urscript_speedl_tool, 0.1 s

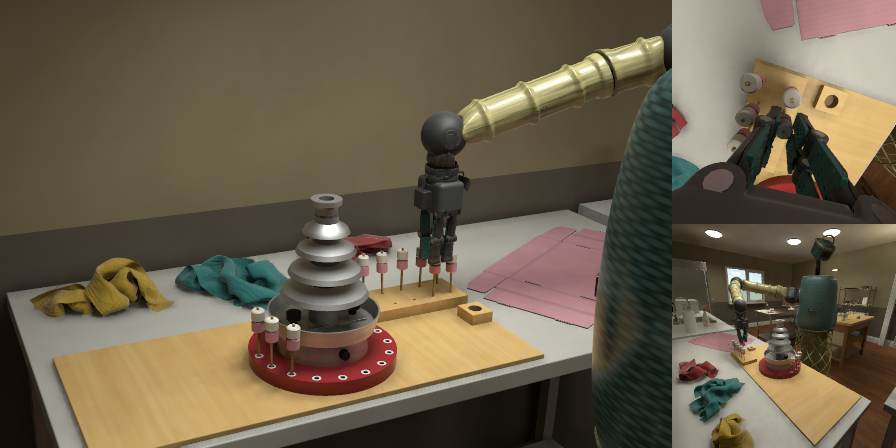R 212 588 1551, 0 100 -1, 47 -1 -88, 19. Base. Camera 715, 1 33 94, 100 -3 0

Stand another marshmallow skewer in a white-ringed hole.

speedl(in_tool([-0.018, 0.019, -0.107, 0.00, 0.00, 0.00]), a=5)
rq_move(221)
set_base([0.000, 0.000, 0.00])
